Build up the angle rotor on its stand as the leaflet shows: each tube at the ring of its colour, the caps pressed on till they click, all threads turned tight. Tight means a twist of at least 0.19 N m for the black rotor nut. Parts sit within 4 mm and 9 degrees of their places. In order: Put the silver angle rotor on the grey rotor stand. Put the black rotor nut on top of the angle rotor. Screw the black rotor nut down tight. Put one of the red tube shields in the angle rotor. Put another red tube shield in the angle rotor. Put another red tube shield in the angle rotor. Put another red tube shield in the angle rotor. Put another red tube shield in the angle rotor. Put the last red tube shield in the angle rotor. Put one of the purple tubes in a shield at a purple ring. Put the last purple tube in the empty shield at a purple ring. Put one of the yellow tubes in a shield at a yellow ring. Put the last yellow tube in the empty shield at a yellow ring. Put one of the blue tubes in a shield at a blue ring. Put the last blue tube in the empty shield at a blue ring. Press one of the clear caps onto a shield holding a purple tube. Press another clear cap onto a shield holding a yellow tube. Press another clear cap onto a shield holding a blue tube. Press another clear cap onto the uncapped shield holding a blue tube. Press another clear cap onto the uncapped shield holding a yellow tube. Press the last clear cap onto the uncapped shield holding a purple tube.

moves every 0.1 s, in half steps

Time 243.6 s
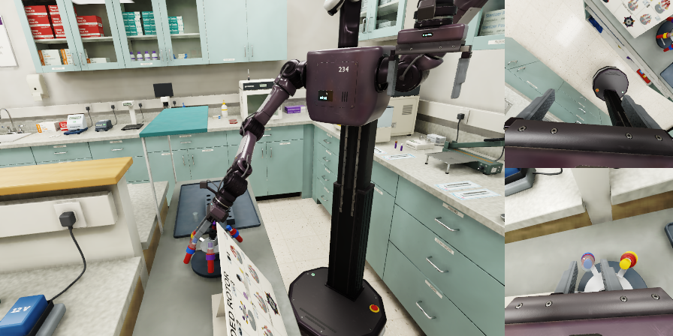C522 R447637451435572476487521597036e499572550 L589523400500600500429500570110e649456446

R522474592502518498500
R515490609502522498500
R511502613504522499500
R511508613504524499500
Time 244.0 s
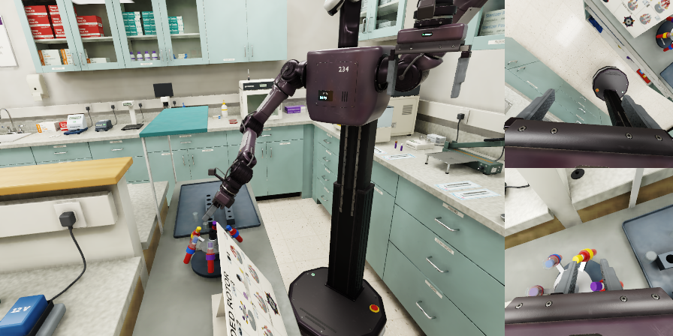C522 R451635475434574488503518598036e498573567 L589523400500600500429500570110e649456446

R509510610504524501500
R509510610504524501500
R509512612504524499500
R509512610504524499500
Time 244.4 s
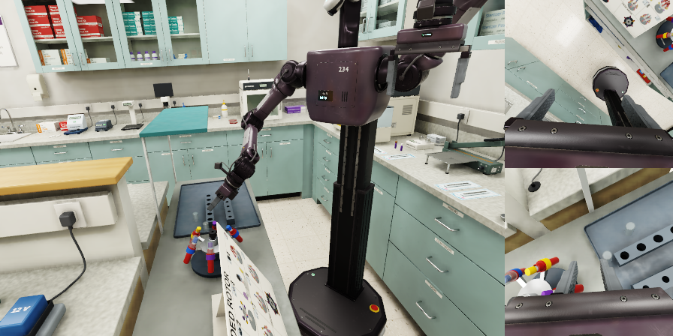C522 R453638499433574502521516597036e499571582 L589523400500600500429500570110e649456446

R511512611506524499500
R511510611506524499500
R509510608504524499500
R509512608504524499500
